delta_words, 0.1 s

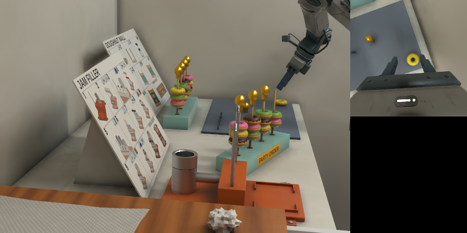R 400 395 1887, -46 86 19, 39 0 92, 62. Base. Camera 485, 1 27 96, 100 -2 0

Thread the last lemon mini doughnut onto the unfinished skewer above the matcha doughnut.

R right 5 down 22 away 11 tipaway 1 cw 1 B500500500
